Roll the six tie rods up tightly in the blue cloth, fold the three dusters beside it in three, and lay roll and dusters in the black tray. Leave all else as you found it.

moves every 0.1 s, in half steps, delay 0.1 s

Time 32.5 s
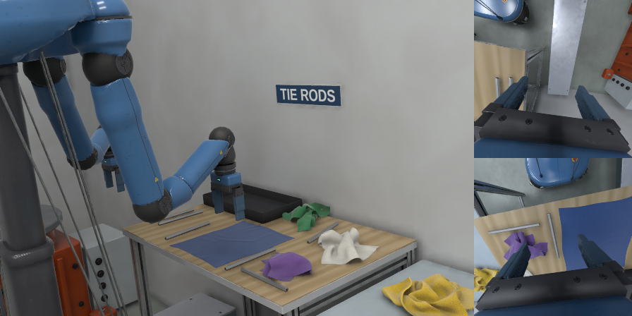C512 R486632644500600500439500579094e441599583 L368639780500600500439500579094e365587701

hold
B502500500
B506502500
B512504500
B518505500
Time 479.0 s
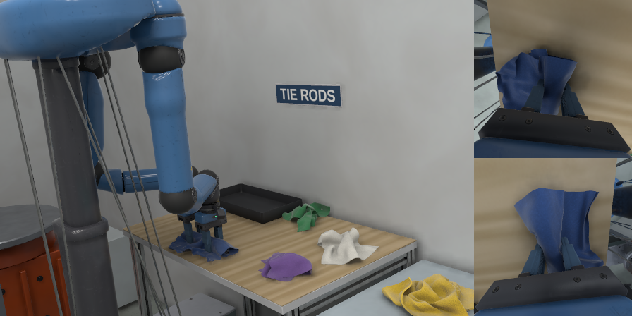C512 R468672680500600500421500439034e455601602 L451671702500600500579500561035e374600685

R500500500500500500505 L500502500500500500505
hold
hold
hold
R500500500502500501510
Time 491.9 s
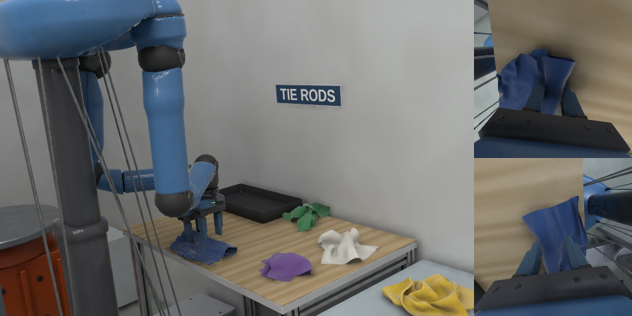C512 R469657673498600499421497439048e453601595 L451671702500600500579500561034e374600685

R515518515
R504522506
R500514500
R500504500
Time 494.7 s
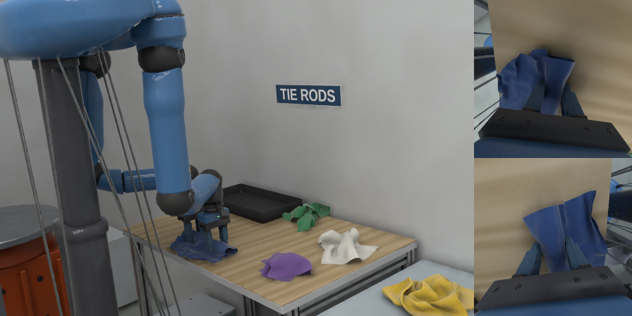C512 R471670675500600500421500439048e454601598 L451671702500600500579500561034e374600685

R499508502
R501504503
hold
hold
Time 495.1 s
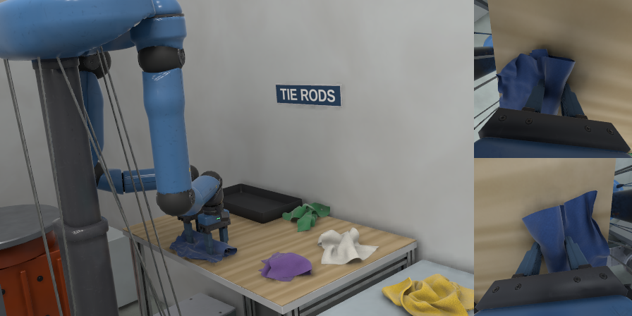C512 R471672675500600500421500439048e454601598 L451671702500600500579500561034e374600685

R500500500500500500495
hold
hold
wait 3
R500500500500500500495
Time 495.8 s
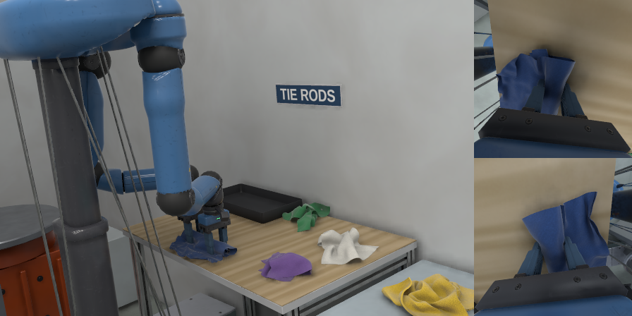C512 R471672675500600500421500439043e454601598 L451671702500600500579500561034e374600685

hold
R500502500500500500497
hold
R500500500
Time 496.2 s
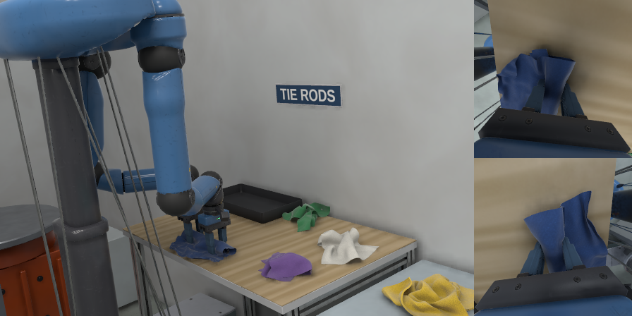C512 R472672675500600500421500439037e454601598 L451671702500600500579500561034e374600685

R500500500500500500496
R500500500500500500496
hold
hold
R500502500500500500495
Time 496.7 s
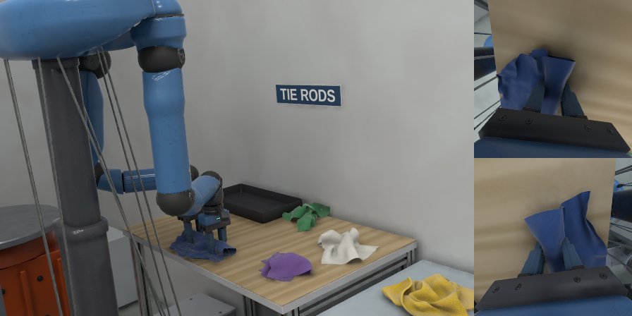C512 R472672675500600501421500439036e454601598 L451671702500600500579500561034e374600685

hold
R500500500498500499505
L502504501
hold
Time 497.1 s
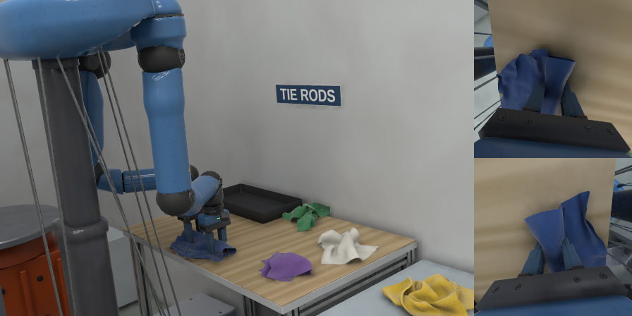C512 R472672675500600500420501439035e454601598 L451671702500600500579500561034e374600685

hold
hold
hold
L500502500500500500510
L500500500500500500515
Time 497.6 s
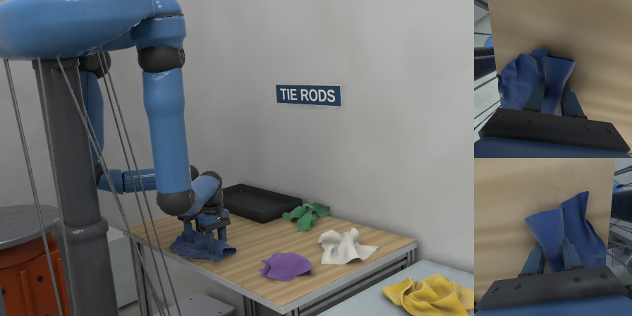C512 R472672675501600500420501439035e454601598 L451671702500600500579500561034e374600685

R500502500499498502505 L502500501
L502496501501500498513
R500502500500500500500 L499482502
L497470501
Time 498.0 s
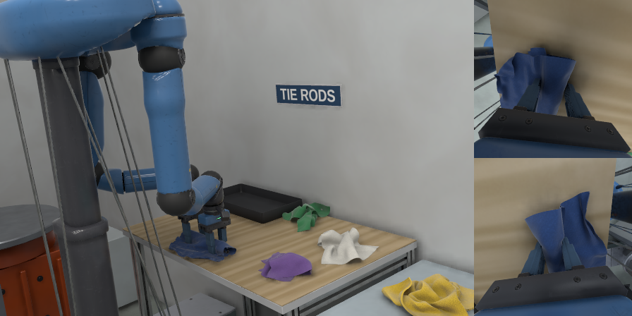C512 R472672675500600500421500439035e454601598 L452670702500600500580500561050e374600685

L497464501
L497462503
L490464507
L484470512499500502497
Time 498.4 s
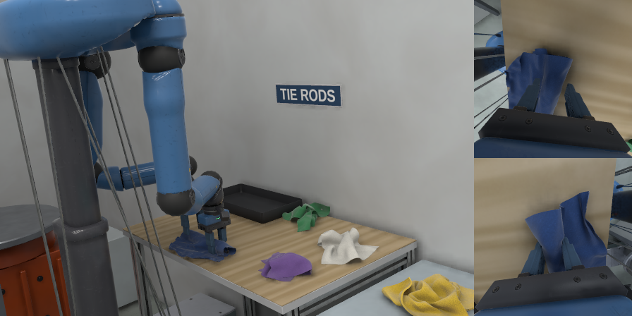C512 R472672675500600500421500439035e454601598 L451662703501600500579499561050e373600684

L471482520
L459492528
L452498529
L455500528502500501495
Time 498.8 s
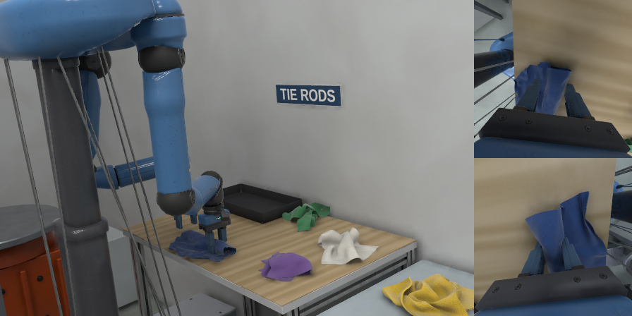C512 R472672675500600500421500439035e454601598 L443658707500600499579500561048e369599681

L460502526502500501495
L463508523500500500495
L475514517
L484518511502500501500
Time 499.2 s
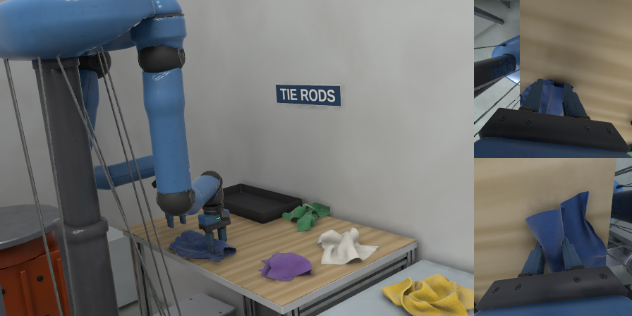C512 R472672675500600500421500439035e454601598 L435660713500600499580500561040e365597675

L491512505
L497504501
hold
hold
L501510498494500495497
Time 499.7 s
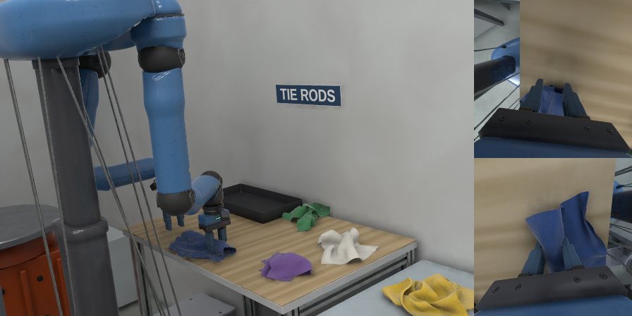C512 R472672675500600500421500439035e454601598 L433662714500600500580500561040e364597674

L500520496487500490496
L499524493484500486500
L499522493484500486500
L501520494487500490500
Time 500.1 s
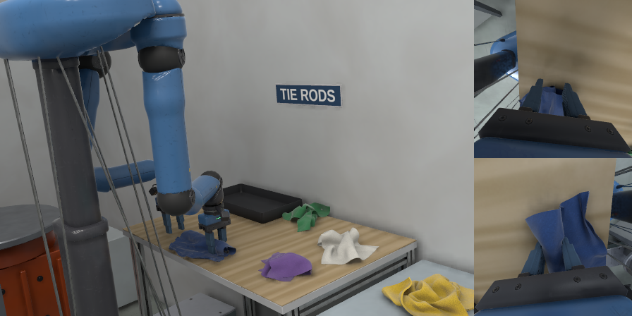C512 R472672675500600500421500439035e454601598 L433666713506599492580500561039e365596671

L503518493488500492500
L503514493494500495500
L502510495
L503510493
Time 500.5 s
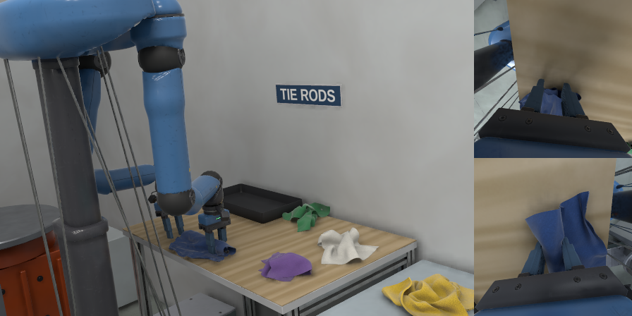C512 R472672675500600500421500439035e454601598 L434670711513598484579500561036e367596669

L505508494500500500495
L505504498
L504502502
L503500503
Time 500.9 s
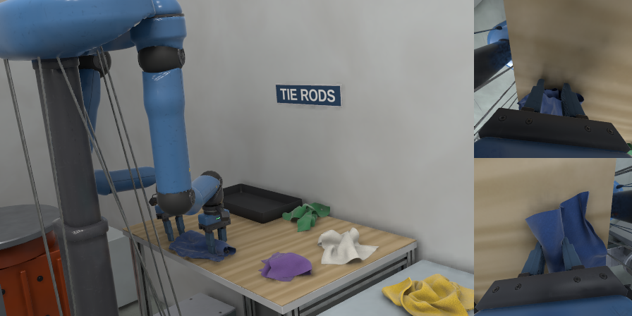C512 R472672675500600500421500439035e454601598 L434671710513598484580500561036e367596670

L503498503500500500495
L503500503
L504500502500500500495
L504500502
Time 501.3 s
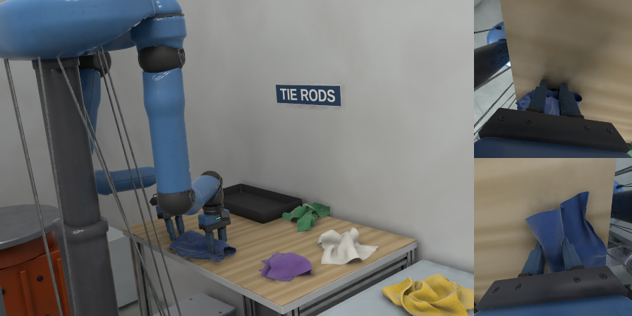C512 R472672675500600500421500439035e454601598 L435671711513598484580500561027e367597670

L504500502500500500495
L503500503
L501500503500500500495
L502500501
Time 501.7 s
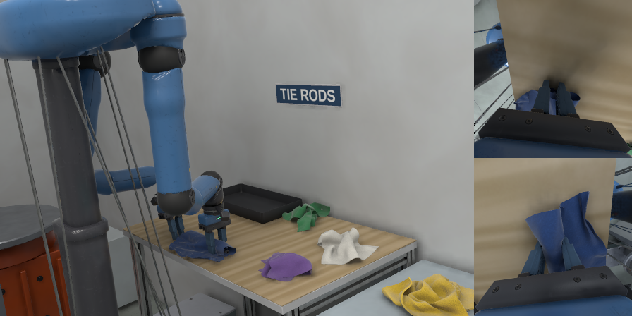C512 R472672675500600500421500439035e454601598 L436671711513598484580500561017e368597671

L504500502500500500497
hold
L500498500500500500497
L500498500
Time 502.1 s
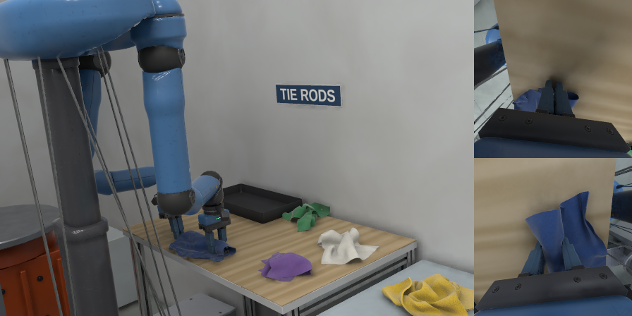C512 R472672675500600500421500439035e454601598 L436671711513598484580500561008e368597671

L500500500500500500497
hold
hold
L500500500500500500505
hold
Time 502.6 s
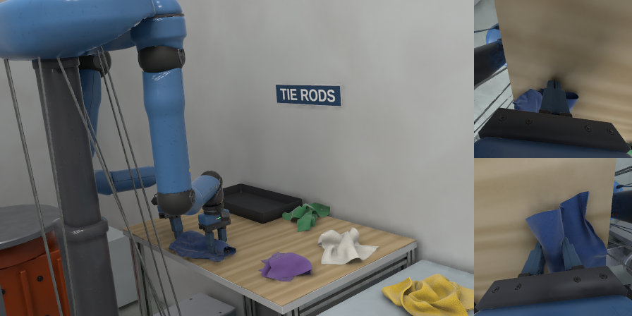C512 R472672675500600500421500439035e454601598 L436671711513598484580500561002e368597671

L500498500
L499490502
L499484502
L499482502
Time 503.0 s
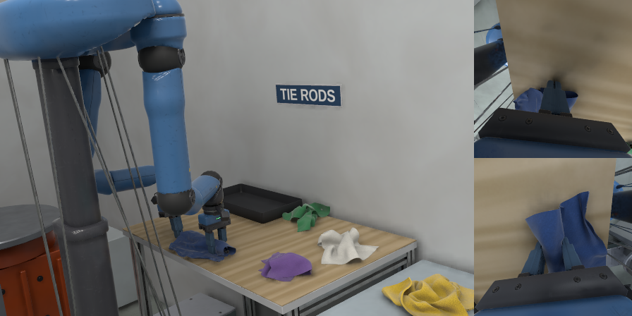C512 R472672675500600500421500439035e454601598 L436670712513598484579499561002e368597671

L501482503
L503484503
L505486504
L508488508
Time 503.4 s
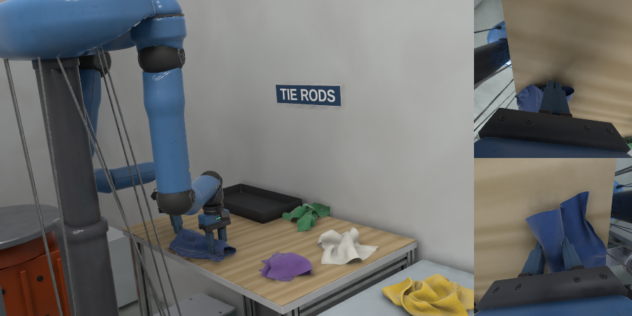C512 R472672675500600500421500439035e454601598 L437666712513598484579499561002e368597671

L511492509
L515496511
L515498511
L514498508
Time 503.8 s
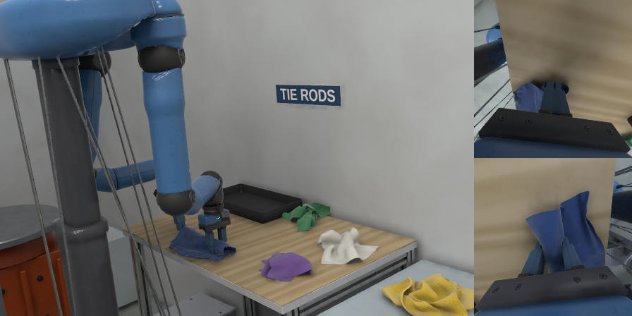C512 R472672675500600500421500439035e454601598 L439665714513598484579500561002e370598672

L516498509
L515498511
L511500509
L506500505
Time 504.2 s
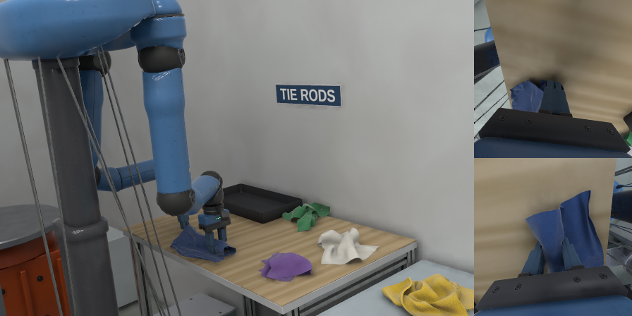C512 R472672675500600500421500439035e454601598 L442664717513598484580500561002e373599675

hold
hold
hold
L501502503
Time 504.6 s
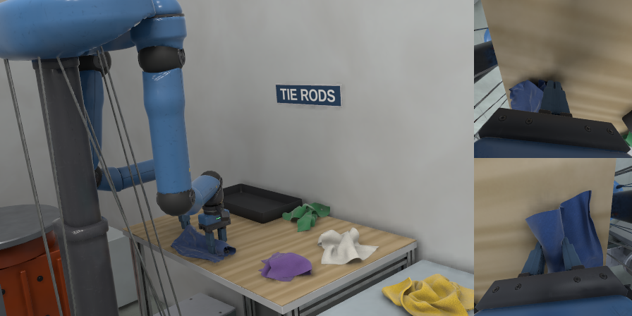C512 R472672675500600500421500439035e454601598 L443664717513598484580500561002e374599676

L505504504
L506506505
L506506505
L506506505
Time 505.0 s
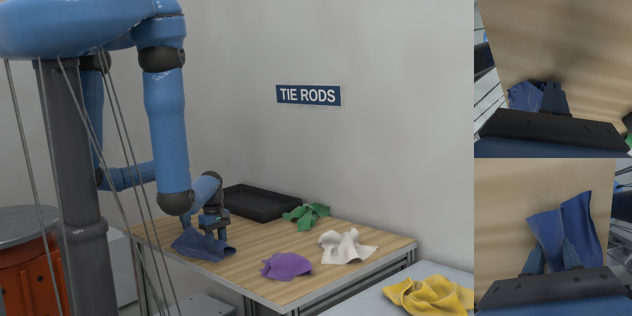C512 R472672675500600500421500439035e454601598 L444666718513598484580500561002e375599676

L506504505500500500510
hold
L502500501
hold
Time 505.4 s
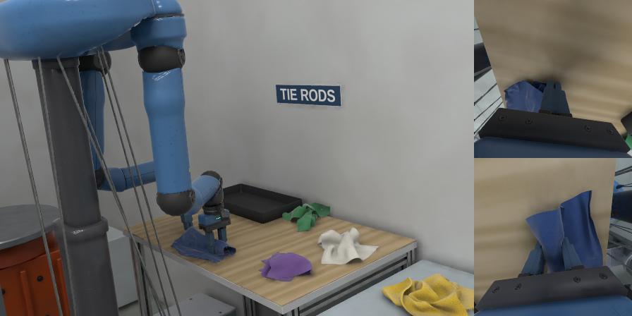C512 R472672675500600500421500439035e454601598 L445666719513598483580500561002e376600677

hold
hold
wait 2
L497500501
L492498508
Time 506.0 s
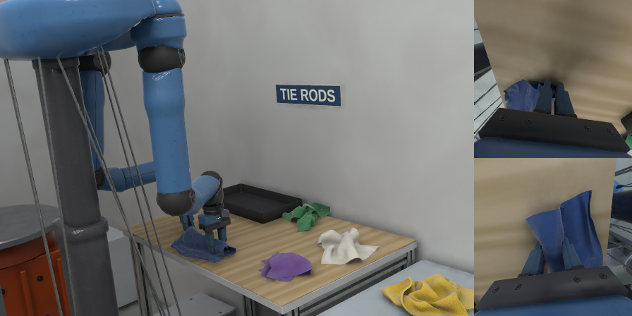C512 R472672675500600500421500439035e454601598 L445666719513598484580500561012e376600677

L486496516
L485494519
L483490514500500500508
L483478499
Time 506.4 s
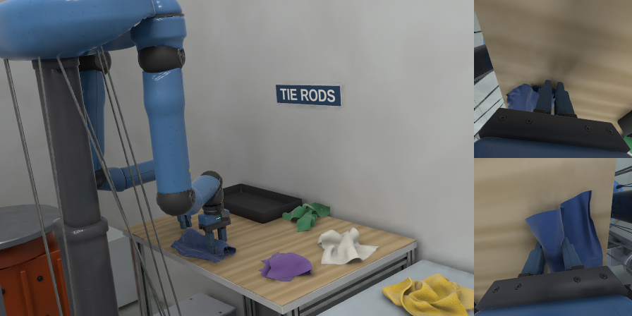C512 R472672675500600500421500439035e454601598 L442665722513598483579500561012e377600677

L481466483500500500517
L482464472
L483468464501500503500
L485480454506500505500
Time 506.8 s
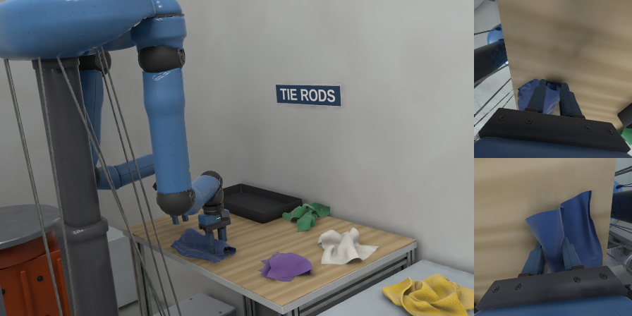C512 R472672675500600500421500439035e454601598 L438659719513598484579499561029e373598673

L489492445509500509500
L494500440511500509500
R500502500500500500505 L495506438511502509500
L495508438511502509500
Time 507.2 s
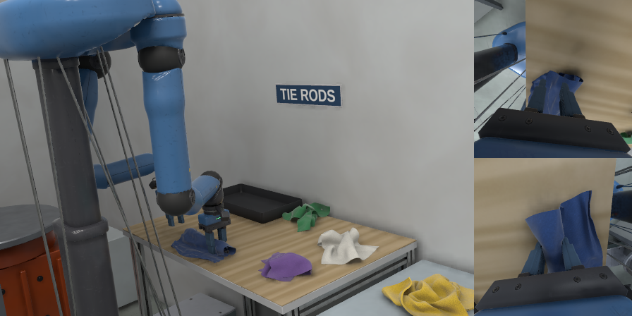C512 R472672675500600500421500439035e454601598 L436657705507599492580500561029e362596673

L496508441512500508500
L499512449508500506500
L502518461505500504500
L505522474501500503500
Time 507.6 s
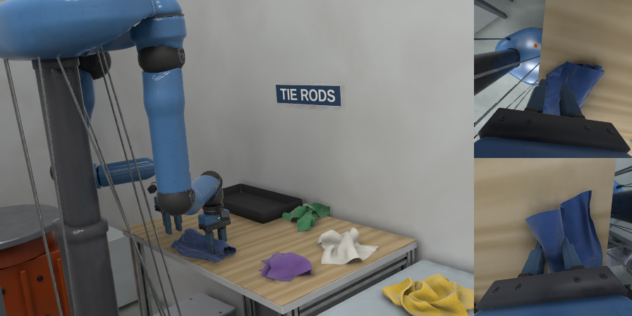C512 R472672675500600500421500439035e454601598 L435659694501600500580499560029e355595683

L506524481
L504514491
L502504496
hold
